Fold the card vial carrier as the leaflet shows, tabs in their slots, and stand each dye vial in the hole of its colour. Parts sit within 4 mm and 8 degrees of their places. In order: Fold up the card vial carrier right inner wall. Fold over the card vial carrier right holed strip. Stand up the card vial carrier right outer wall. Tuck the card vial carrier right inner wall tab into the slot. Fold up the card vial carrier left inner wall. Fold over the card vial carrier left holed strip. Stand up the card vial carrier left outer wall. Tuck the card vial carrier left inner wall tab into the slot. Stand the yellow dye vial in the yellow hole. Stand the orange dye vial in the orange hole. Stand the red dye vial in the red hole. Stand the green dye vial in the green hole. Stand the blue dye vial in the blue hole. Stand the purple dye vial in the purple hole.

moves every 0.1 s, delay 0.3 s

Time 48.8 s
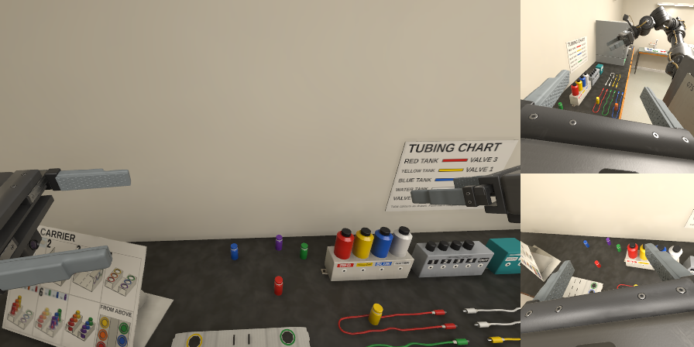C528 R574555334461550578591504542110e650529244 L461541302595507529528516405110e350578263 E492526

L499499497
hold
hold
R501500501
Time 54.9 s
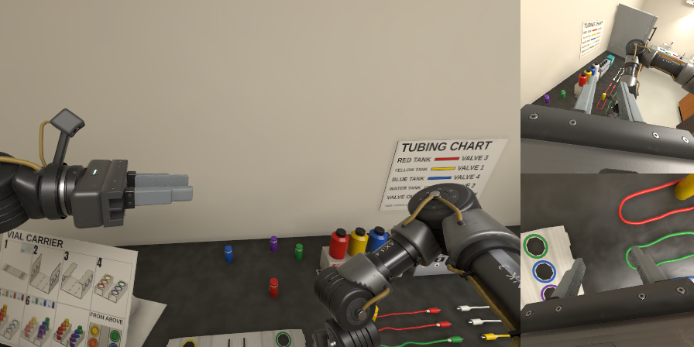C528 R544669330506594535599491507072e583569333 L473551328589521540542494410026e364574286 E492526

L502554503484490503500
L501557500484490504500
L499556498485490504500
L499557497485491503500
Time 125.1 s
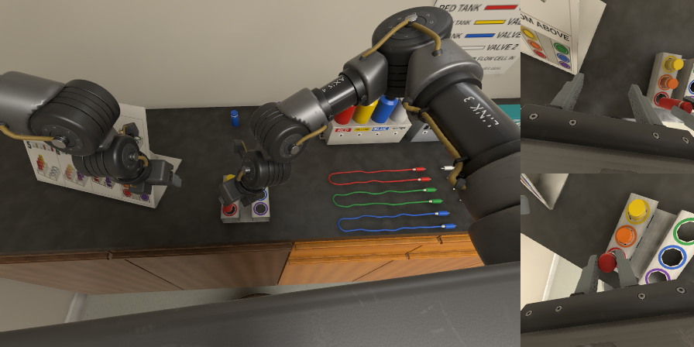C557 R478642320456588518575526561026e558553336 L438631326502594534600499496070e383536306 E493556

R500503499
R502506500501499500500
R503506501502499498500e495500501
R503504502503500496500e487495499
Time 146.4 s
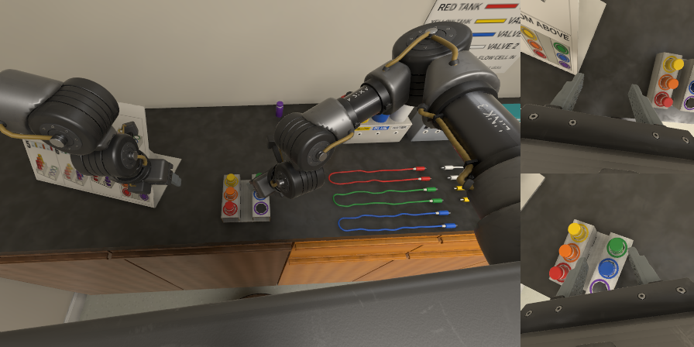C557 R500640336467581548583500556062e569557336 L438630326502594534600499496070e384536306 E493556

R510501552499507499500
R510501551499507499500
R510501552499506500500
R511502553499506500500e499501500
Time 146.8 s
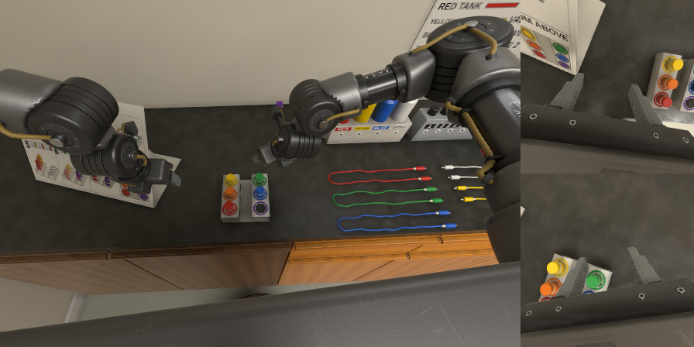C557 R504639357472582549588501548062e579556335 L437630326502594534600500496070e383536306 E493556

R512502553499507500500e493499502
R512501553500507499500
R511501552500507499500
R510501552499507499500
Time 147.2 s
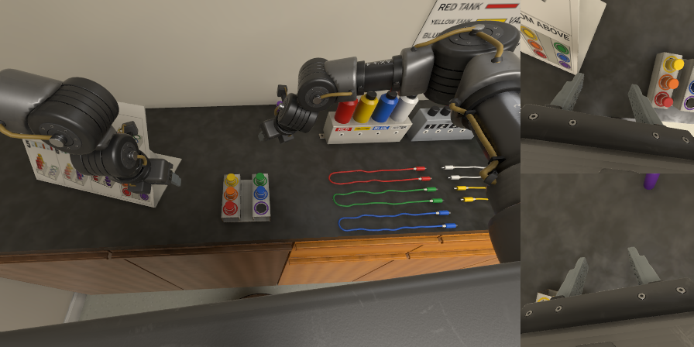C557 R509640378477584550592501540062e582557335 L438630326502594534600499496070e383536306 E493556

R510502553499507500500
R510502552500506500500
R510503548500507499500
R509504543499507499500
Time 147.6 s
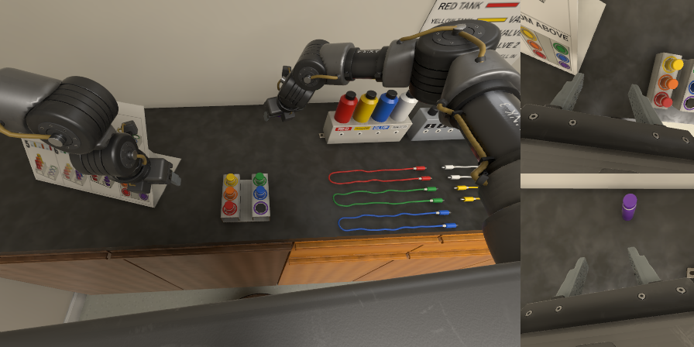C557 R514640400483585550595500531062e575557336 L438630326502594534600500496070e383535306 E493556

R506508532
R503512519
R501510509501501499500
hold
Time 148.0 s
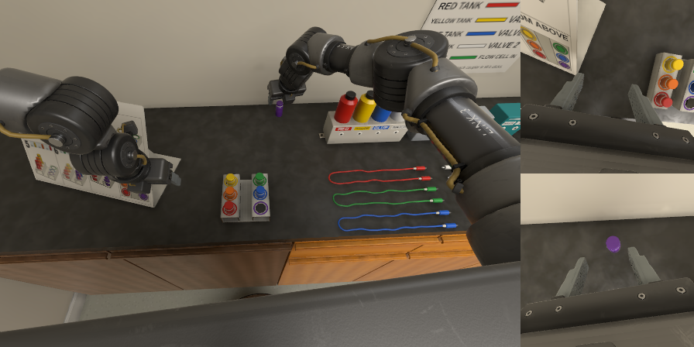C557 R518641420488586550598501522062e558562336 L437630326502594534600500496070e383535306 E493556

R500501500
hold
hold
hold
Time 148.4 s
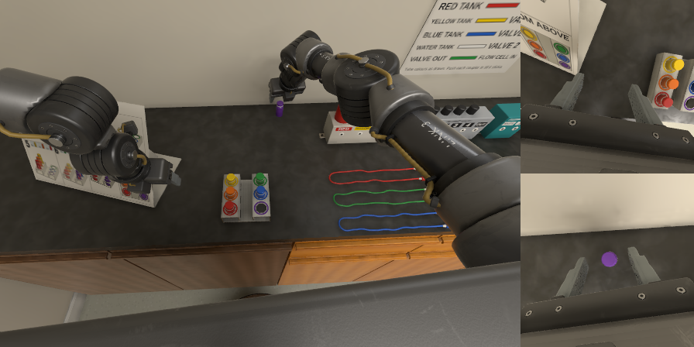C557 R519645425490586550598500520062e547568334 L438630326502594534600499496070e383535306 E493556

R500509502
R500516504e470523488
R498517503e475524488
R497513502501499500488e490517493
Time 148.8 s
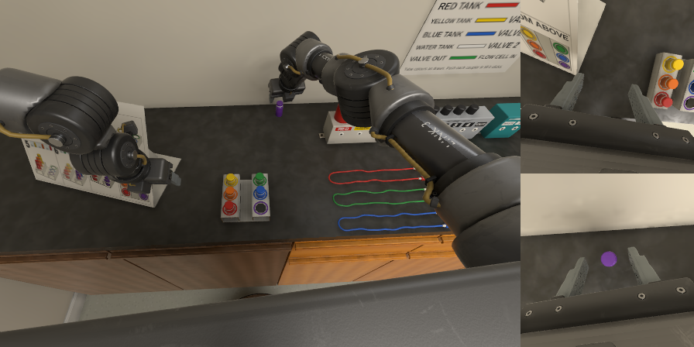C557 R519645425490586550598500520062e547568334 L438630326502594534600500496070e383535306 E493556

R499511501e499511497
R500508500500500500500
hold
hold
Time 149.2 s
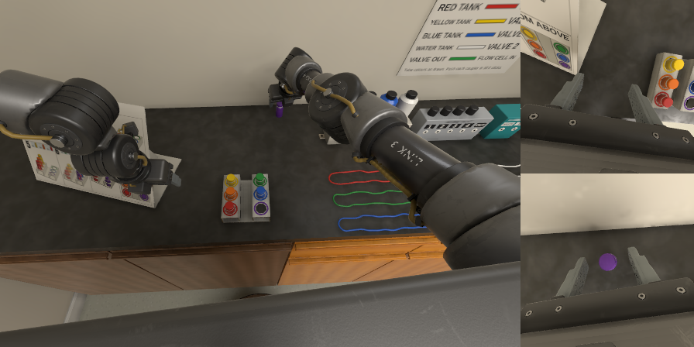C557 R519652427490586550598500520061e538577330 L438631326502594534600499496070e384536306 E493556

hold
R500500500500500500464
hold
Re503496502
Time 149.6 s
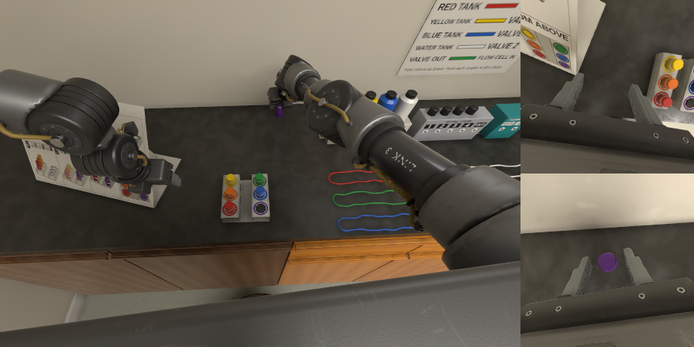C557 R519654426490586550598500520050e538579330 L437630326502594534600500496070e383536306 E493556

R501500500
hold
hold
hold
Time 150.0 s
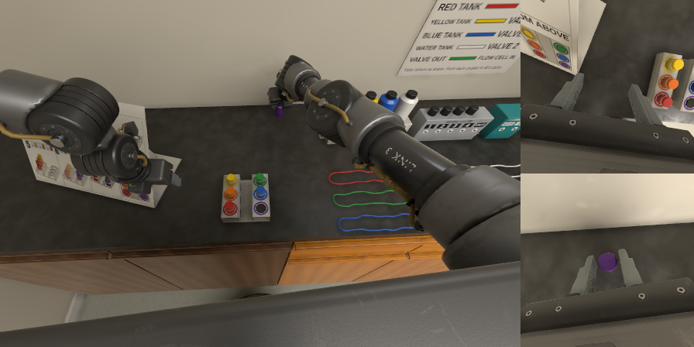C557 R519654426490586550598500520028e538578330 L438630326502594534600500496070e383536306 E493556

hold
R500486500e504485505
R501473500e512471510
R500462495e532457516
R499459489
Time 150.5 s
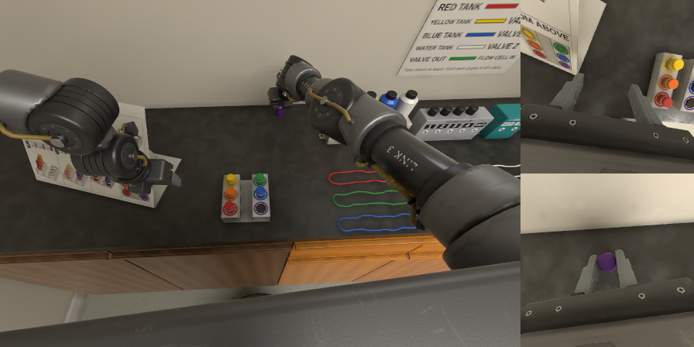C557 R519654426490586550598500520026e539578330 L438631326502594534600499496070e383536306 E493556

R496462480499498501500
R494477465498495503500e555474506
R492488453498493504500e558483502
R491495446498492504500
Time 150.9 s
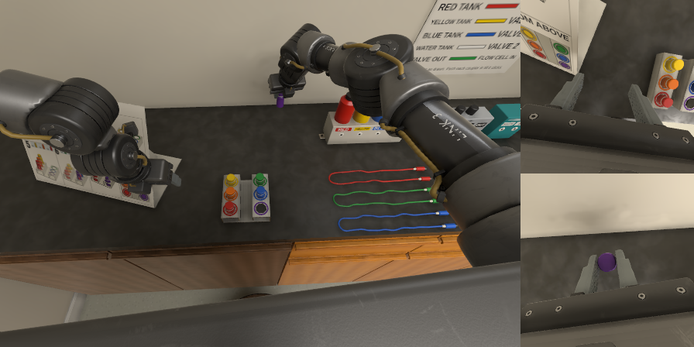C557 R519638424490585551598500520026e550563335 L438630326502594534600499496070e383536306 E493556

R490500442497492504500
R490502441497492504500
R490501441497492504500
R490502442497493504500
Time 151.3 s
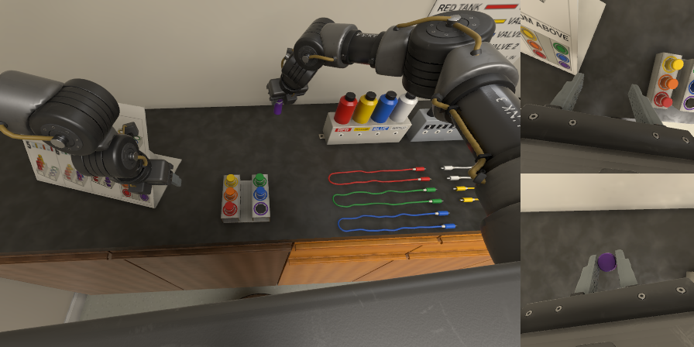C557 R515634405481586548595504530026e572554336 L437631326502594534600500496070e383536306 E493556

R491503441497493504500
R491503441497493504500
R490502441497492504500e514501497
R490503441497492504500e510501497
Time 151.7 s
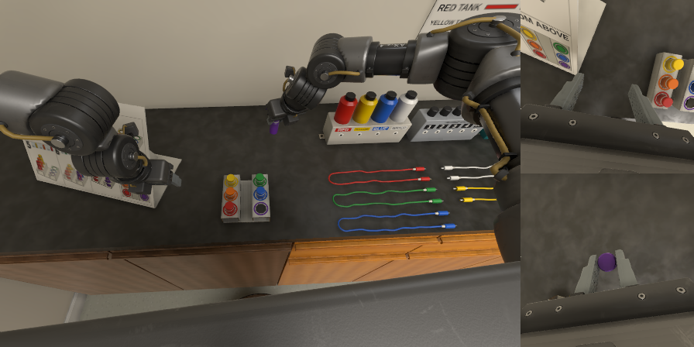C557 R511633382472585543591510539026e585554334 L438631326502594534600499496070e383536306 E493556

R490503440497492504500
R490502440496493504500
R490502440496493503500
R491502441497493503500
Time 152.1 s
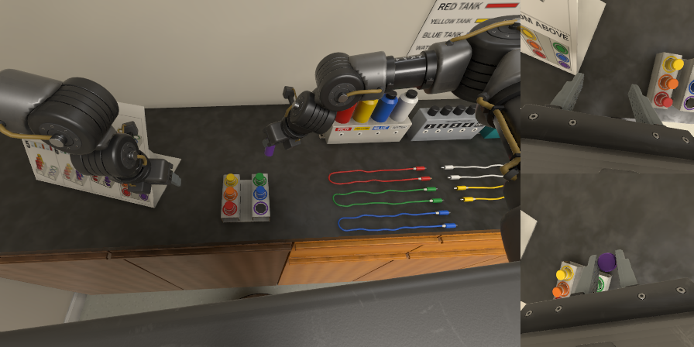C557 R507633358462585538586516549026e591554332 L438630326502594534600499496070e383536306 E493556

R491503442498492503500e490506502
R492508450498493503500e491511503
R493515460498495503500e492519501
R496522477
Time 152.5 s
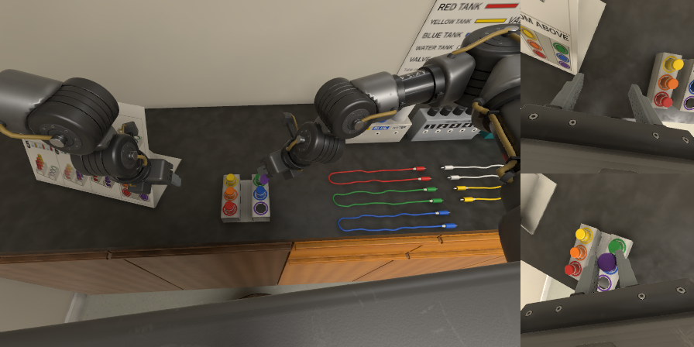C557 R502633334455584531579522556026e591556332 L438630326502594534600500496070e383536306 E493556

R499521493
R501514500
hold
hold
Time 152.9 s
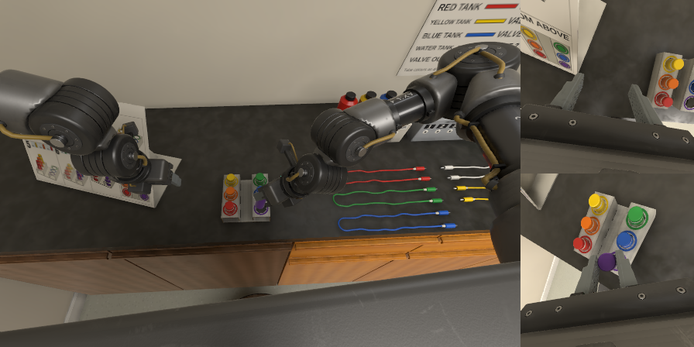C557 R500640321450583527575526561026e588563333 L438630326502594534600499496070e383536306 E493556

hold
hold
R500504499500499500500
R501507500
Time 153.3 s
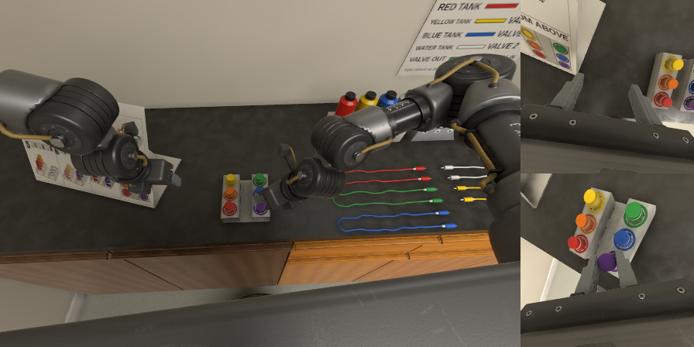C557 R500642321450583527575526561026e589567332 L437630326502594534600500496070e383536306 E493556

R502507501501500499500
R503504502502500497500
R500503499505500492500
R497504497508500489500
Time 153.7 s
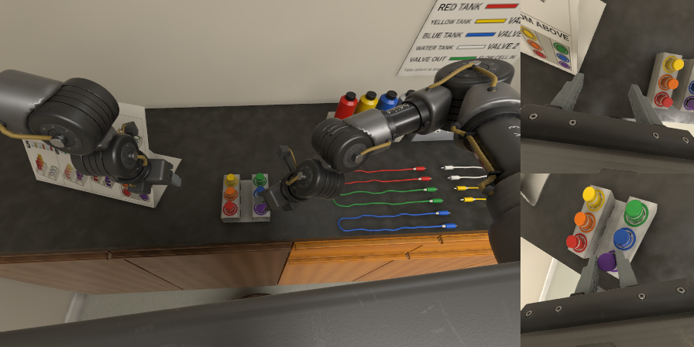C557 R500644321450583526575526561026e590569331 L438631326502594534600500496070e383536306 E493556

R494506496510500487500
R494509497510500488500
R496512498507500492500
R499514499
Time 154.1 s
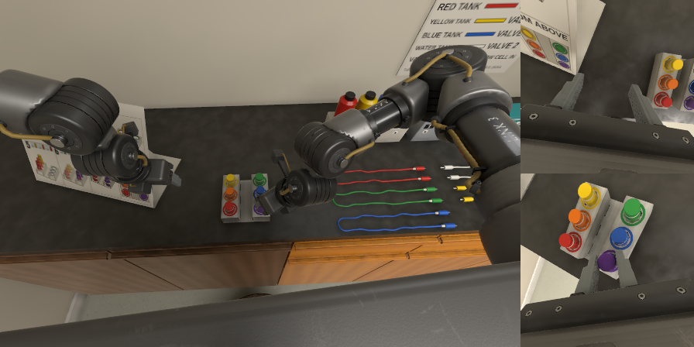C557 R500646321459585533577512563026e578566334 L437630326502594534600500496070e383536306 E493556

R502513500
R503510500
R501506500
hold
